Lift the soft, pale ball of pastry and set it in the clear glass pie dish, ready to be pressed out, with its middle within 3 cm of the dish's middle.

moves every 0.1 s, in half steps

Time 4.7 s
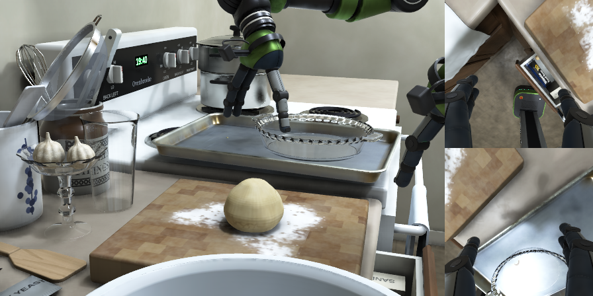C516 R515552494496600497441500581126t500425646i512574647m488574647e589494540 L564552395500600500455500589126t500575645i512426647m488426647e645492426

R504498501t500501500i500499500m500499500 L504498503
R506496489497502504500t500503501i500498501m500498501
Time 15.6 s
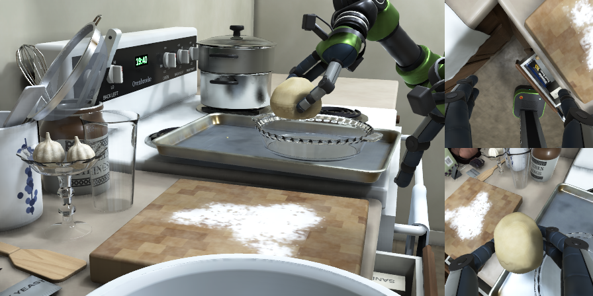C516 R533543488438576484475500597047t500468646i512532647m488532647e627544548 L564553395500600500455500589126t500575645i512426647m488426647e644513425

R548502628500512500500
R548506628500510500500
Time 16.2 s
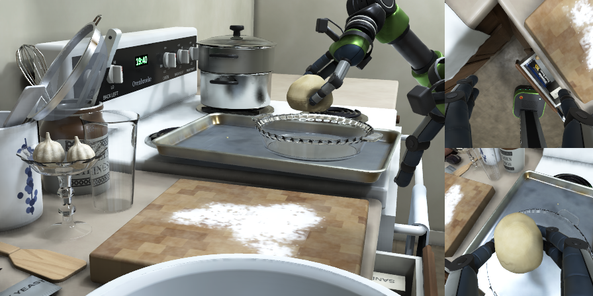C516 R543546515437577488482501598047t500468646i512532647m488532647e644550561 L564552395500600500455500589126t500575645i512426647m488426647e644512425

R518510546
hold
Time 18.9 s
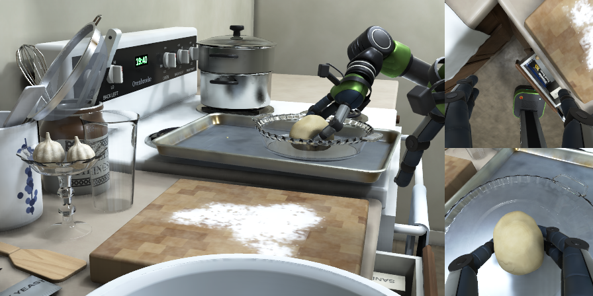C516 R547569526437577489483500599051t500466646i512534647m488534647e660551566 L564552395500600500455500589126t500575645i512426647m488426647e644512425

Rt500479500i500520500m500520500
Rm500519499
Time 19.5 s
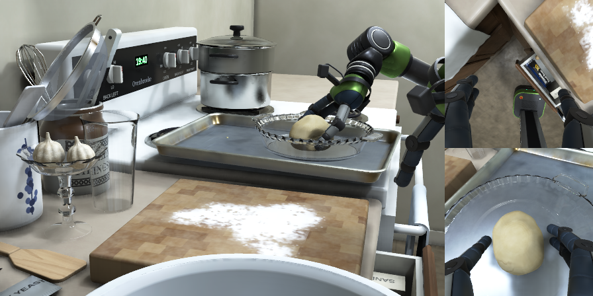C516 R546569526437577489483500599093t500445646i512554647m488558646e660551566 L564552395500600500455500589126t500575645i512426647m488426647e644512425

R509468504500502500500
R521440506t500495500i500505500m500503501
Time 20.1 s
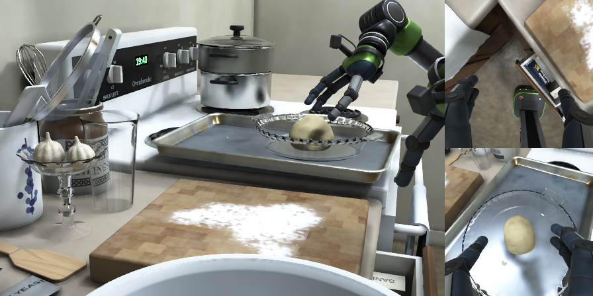C516 R553552527437577490484500599105t500439646i512560647m488560647e660551566 L564552395500600500455500589126t500575645i512426647m488426647e644512425

R549424509
R537448507
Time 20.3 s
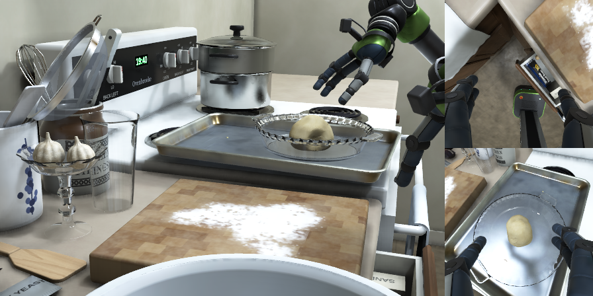C516 R557545528436577490484500599110t500436646i512563647m488563647e660551566 L564552395500600500455500589126t500575645i512426647m488426647e644512425

hold
hold
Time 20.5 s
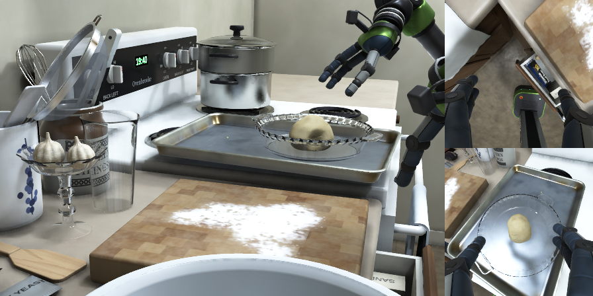C516 R560542528437577490484500599112t500435646i512564647m488564647e660551566 L564552395500600500455500589126t500575645i512426647m488426647e643512425

hold
hold
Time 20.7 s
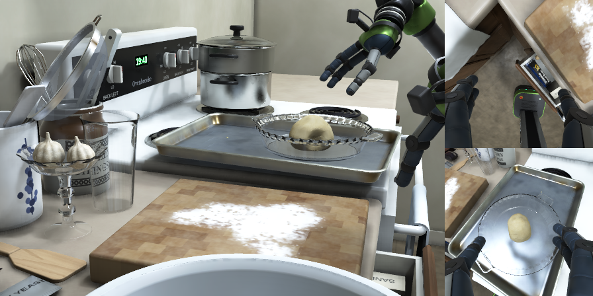C516 R560542528437577490484500599112t500435646i512564647m488564647e660551566 L564552395500600500455500589126t500575645i512426647m488426647e643512425

hold
hold
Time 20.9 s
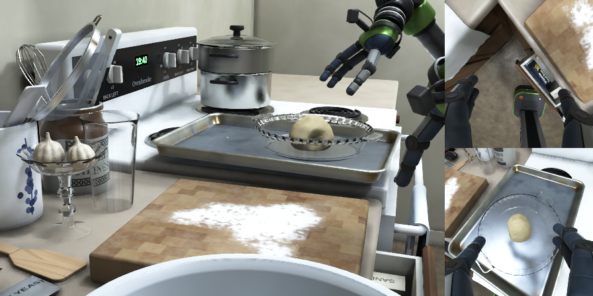C516 R560542528437577490484500599112t500435646i512564647m488564647e660551566 L564552395500600500455500589126t500575645i512426647m488426647e643512425

hold
hold
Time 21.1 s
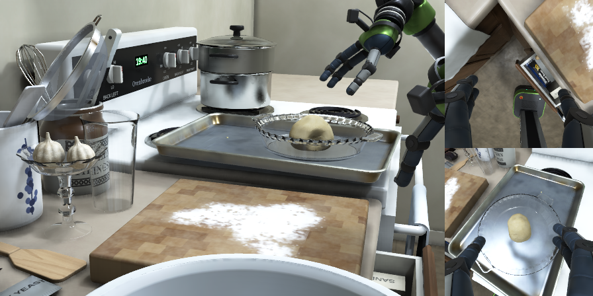C516 R560542528437577490484500599112t500435646i512564647m488564647e660551566 L564552395500600500455500589126t500575645i512426647m488426647e644512425

hold
hold
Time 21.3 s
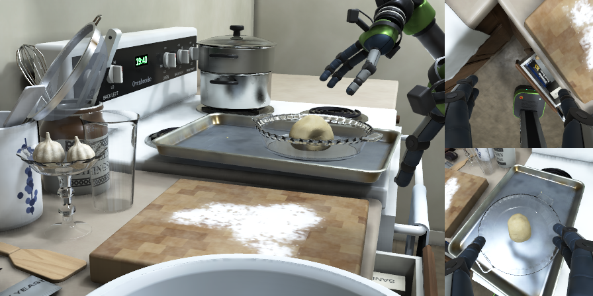C516 R560542528437577490484500599112t500435646i512564647m488564647e660551566 L564552395500600500455500589126t500575645i512426647m488426647e644512425

done
